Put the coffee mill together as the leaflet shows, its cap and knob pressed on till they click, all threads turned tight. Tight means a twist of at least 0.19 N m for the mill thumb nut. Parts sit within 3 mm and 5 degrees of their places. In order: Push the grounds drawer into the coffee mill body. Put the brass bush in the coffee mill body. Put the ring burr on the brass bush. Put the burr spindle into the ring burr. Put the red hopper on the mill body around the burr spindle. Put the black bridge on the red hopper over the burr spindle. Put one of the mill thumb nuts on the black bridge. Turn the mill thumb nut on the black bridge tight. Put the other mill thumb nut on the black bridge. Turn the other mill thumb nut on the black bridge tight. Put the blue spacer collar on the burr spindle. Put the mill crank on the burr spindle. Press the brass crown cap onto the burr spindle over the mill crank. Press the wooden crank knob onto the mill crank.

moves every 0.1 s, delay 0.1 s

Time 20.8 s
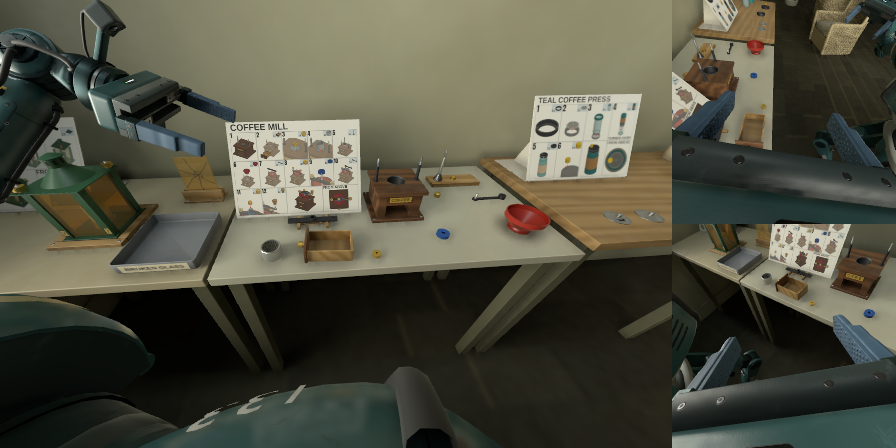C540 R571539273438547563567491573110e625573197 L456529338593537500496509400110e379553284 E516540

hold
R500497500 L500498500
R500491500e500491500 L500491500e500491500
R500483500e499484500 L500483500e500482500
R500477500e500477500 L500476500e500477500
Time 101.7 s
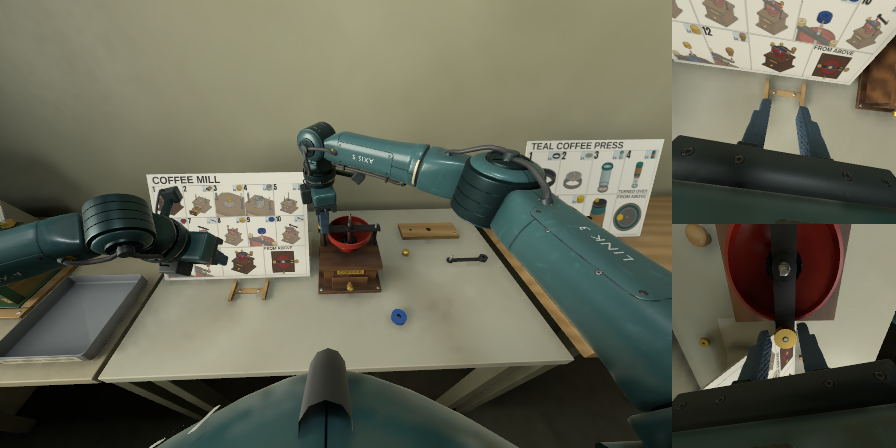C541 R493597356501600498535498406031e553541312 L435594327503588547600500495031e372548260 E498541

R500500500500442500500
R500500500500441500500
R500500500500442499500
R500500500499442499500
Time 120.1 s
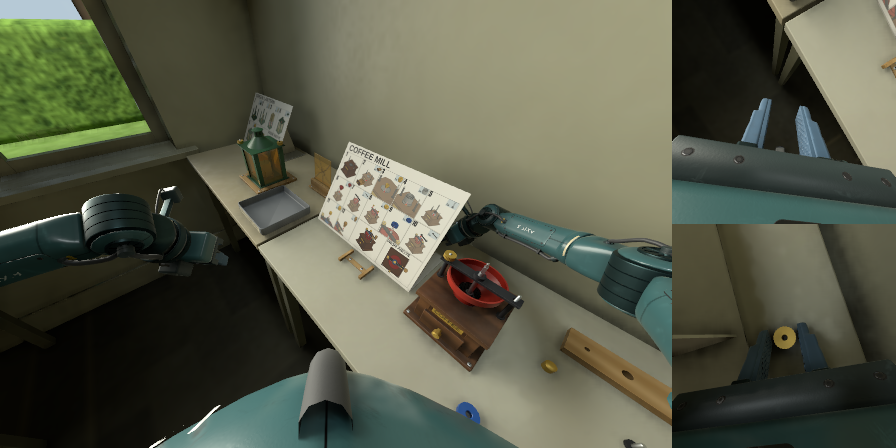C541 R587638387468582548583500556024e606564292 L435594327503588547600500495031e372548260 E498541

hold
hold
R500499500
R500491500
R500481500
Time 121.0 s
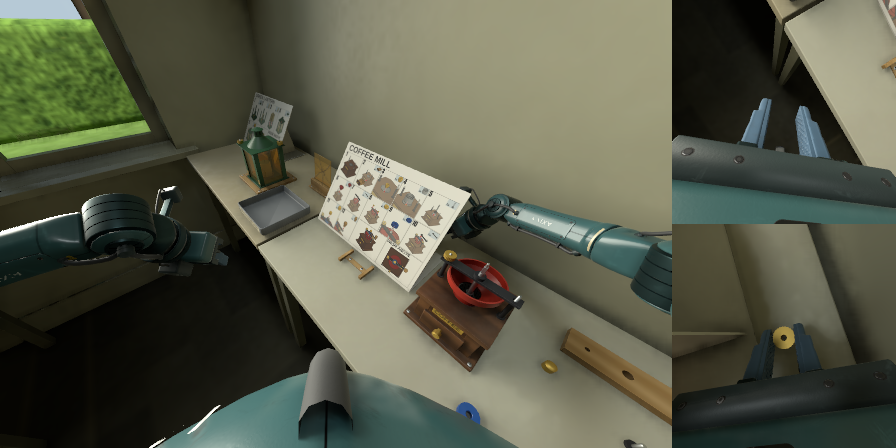C541 R588628385469582548583499555024e612557288 L435594327503588547600500494031e372548260 E498541

R516468467499505500500
R515468467500505500500
R515469468500505500500
R514472471499504500500
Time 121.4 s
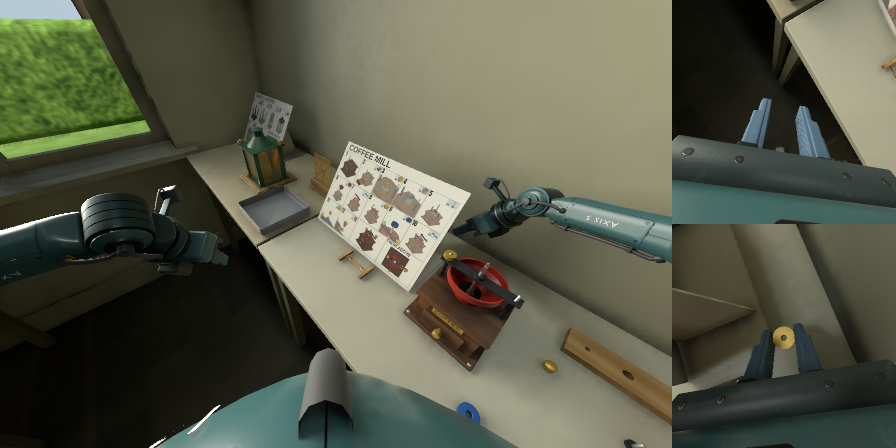C541 R594613371472582550587499549024e625546273 L435594327503588547600500494031e372548260 E498541

R511479478499503501500
R507486485500502501500
R503493493
hold
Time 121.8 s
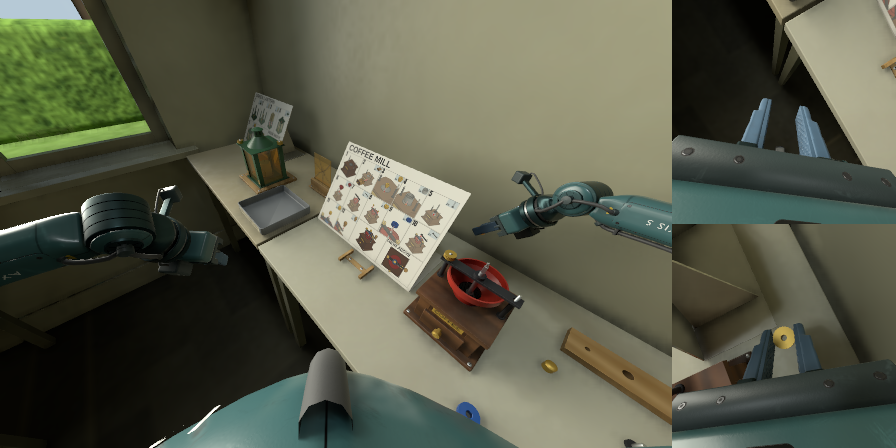C541 R599603361474582551590500544024e631543261 L435594327503588547600500494031e372548260 E498541

hold
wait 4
R499500501 B500500499
R497500502 B500500497
R495500503500499500500 B500499496
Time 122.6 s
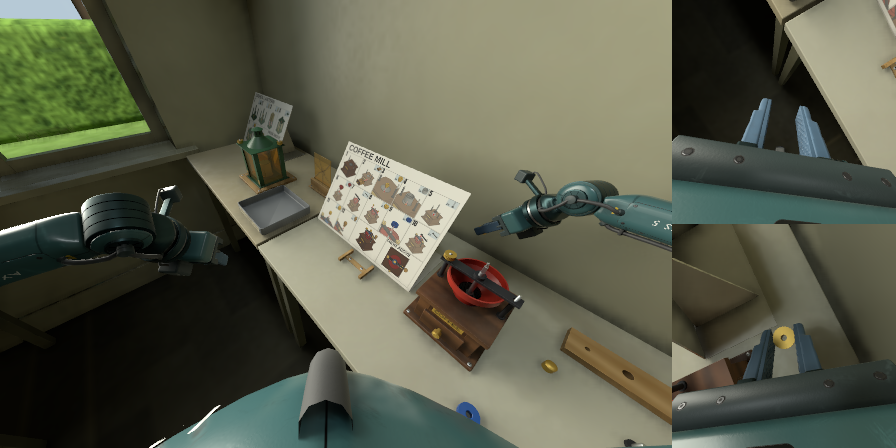C541 R599603361474582551590500544024e631543261 L435594327503588547600500495031e372548260 E498541

R493500504500498500500 B500499494
R492500505 B500499493
R490500506500498500500 B500499491
R488499507 B501499490
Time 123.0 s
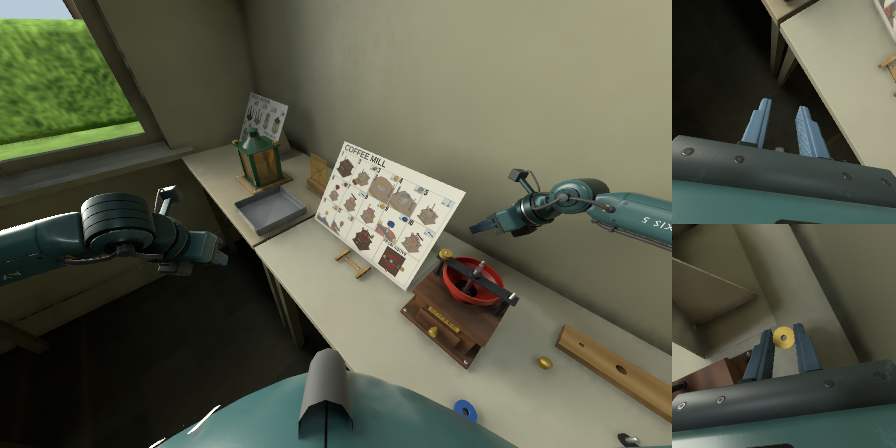C541 R596603363473582551589500546024e630543264 L435594327503588547600500495031e372548260 E498541

R488500507500498500500 B501499488
R486500508500497500500 B500499487
R484500508500497500500 B500499486
R482499509500497500500 B500498485
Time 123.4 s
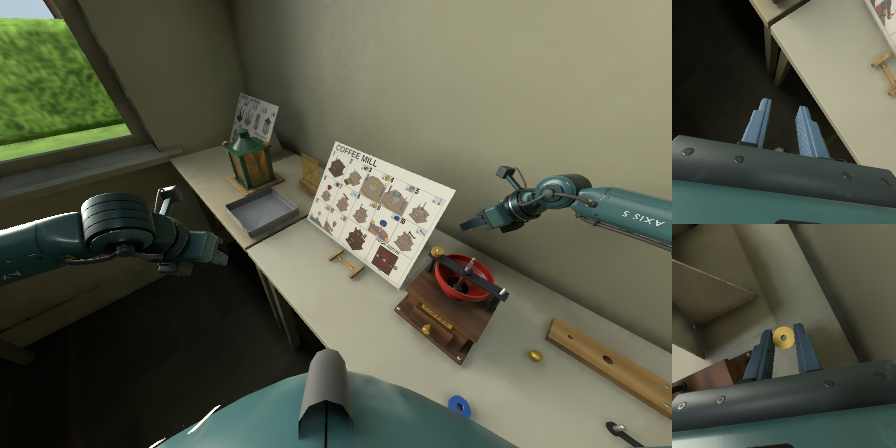C541 R591603366471582550587500549024e628543268 L435594327503588547600500495031e372548260 E498541

R481500510500497500500 B500498483
R480501510500496500500 B500498482
R479500509500496500500 B501498481
R477499510500496500500e490497516 B501498481
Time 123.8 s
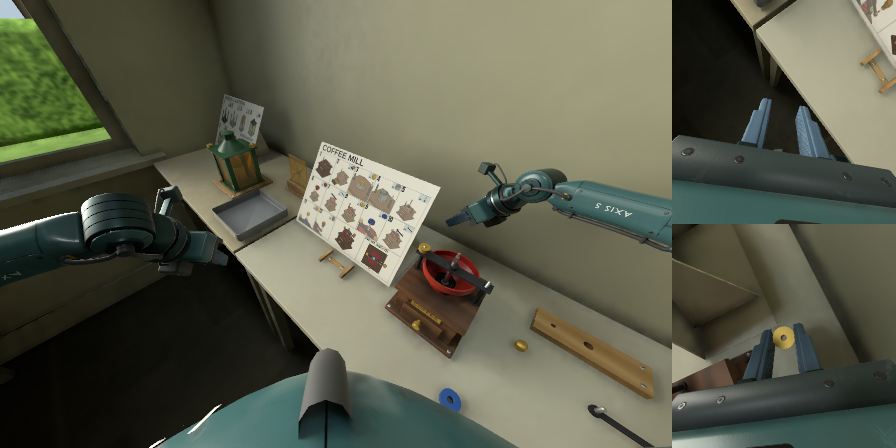C541 R581603371468582548584500555024e624544275 L435594327503588547600500495031e372548261 E498541

R476499511500496500500 B500498480
R475500510501496500500 B500498479
R475500509501496500500 B501498478
R474500510500495500500 B501498477
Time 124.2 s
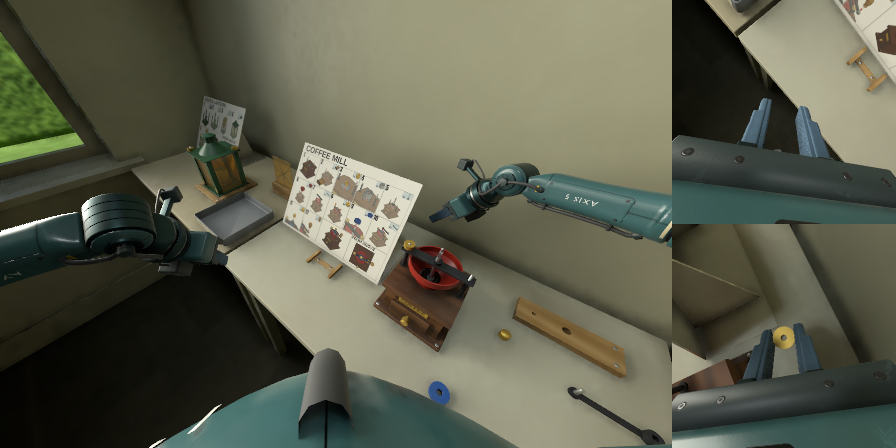C541 R571603375466582546581500559024e620544282 L435594327503588547600500495031e372548260 E498541

R472500511500495500500 B500498477
R471499509500495500500 B500498477
R471499508500495500500 B500498476
R471500509500496500500 B501497476
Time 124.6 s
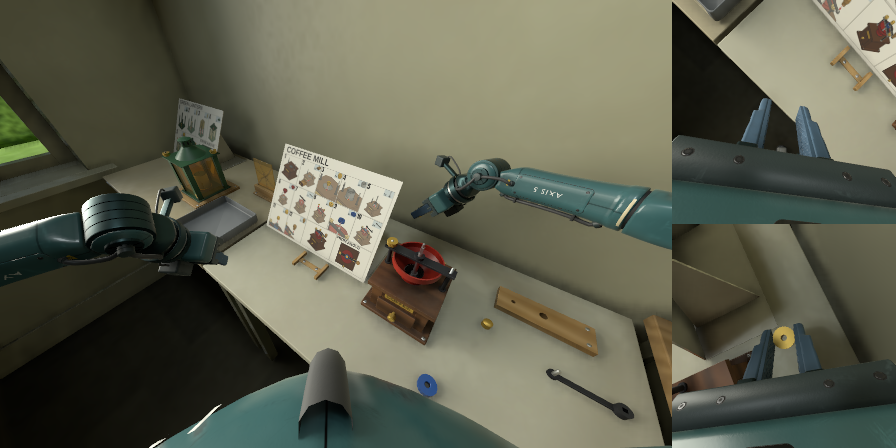C541 R559603379462582544576500565024e613545289 L435594327503588547600500495031e372548260 E498541

R471500508500496500500 B501497476
R471500508500495500500 B501498476
R470500507500495500500 B500498476
R470499506501495500500 B500498476
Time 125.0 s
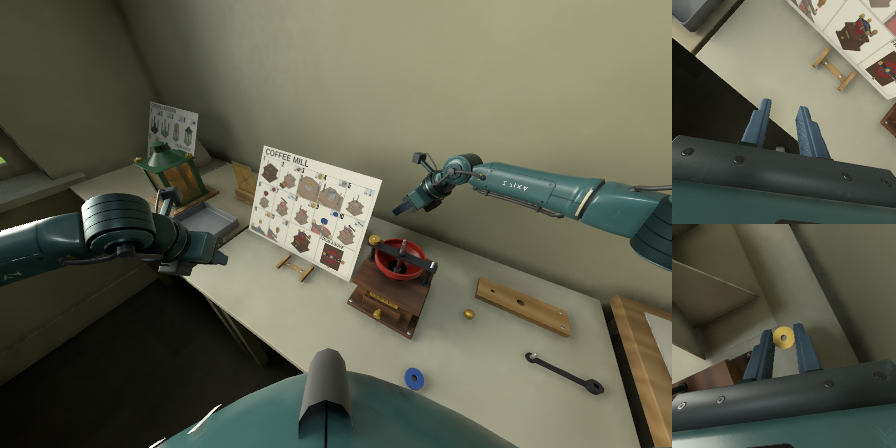C541 R544603383459582540570501571024e604546297 L435594327503588547600500495031e372548261 E498541

R471499505501495500500 B500497476
R472500505500495500500 B501497477
R472500505500495500500 B501498478
R472500504500496500500e480497511 B500498478
